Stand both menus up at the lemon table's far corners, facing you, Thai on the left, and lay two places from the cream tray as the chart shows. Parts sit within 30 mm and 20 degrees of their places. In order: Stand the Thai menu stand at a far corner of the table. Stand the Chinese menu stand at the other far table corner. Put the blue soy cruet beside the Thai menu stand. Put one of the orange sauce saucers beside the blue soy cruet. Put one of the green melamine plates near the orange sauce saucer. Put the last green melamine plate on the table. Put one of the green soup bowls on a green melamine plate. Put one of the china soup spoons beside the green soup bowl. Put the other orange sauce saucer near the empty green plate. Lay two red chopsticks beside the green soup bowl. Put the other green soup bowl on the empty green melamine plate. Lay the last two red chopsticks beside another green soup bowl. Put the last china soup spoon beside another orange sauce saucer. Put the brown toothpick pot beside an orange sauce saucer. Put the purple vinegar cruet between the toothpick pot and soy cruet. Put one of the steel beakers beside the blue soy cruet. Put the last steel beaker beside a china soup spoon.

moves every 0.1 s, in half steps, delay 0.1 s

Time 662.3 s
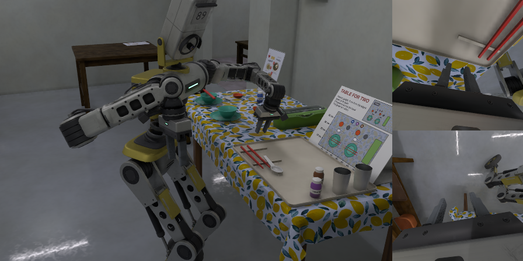C522 R487620489505600492450510586056e419595491 L574660639480594528409492460030e571605694

L470504392510512496500e556480370
L474504400510512498500e542468372
L478506414510510498500e526470384
L482510428506508498500e512478402
L486516446504506498500e504492432
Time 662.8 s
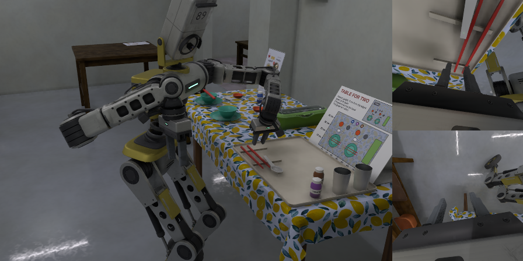C522 R487620489505600492450510586056e419595491 L567661611486590541405499470030e585601659

L490516466
L496510486
L500502496500500500500
L500500500
hold
